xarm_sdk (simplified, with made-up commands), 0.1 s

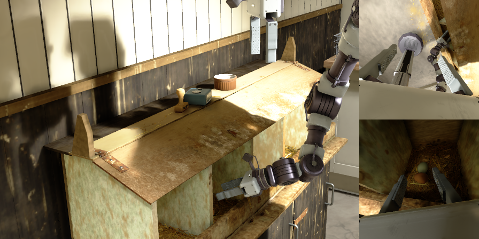R 473 -370 119, 80 -43 -41, -47 -88 0, 62. L 440 -75 631, 0 0 -100, 0 -100 0, 104. Camera 823 1034 854, -15 -94 -31, -98 17 -4
right.set_servo_cartesian([473.5, -369.7, 119.4, -179.7, -65.6, -28.5])
right.set_gripper_position(509)
left.set_servo_cartesian([439.8, -74.5, 631.1, -179.8, 0.0, 0.0])
left.set_gripper_position(850)

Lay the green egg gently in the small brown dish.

right.set_servo_cartesian([504.5, -386.4, 109.9, -179.7, -62.4, -35.2])
left.set_servo_cartesian([439.9, -74.5, 630.9, -179.9, 0.0, 0.0])
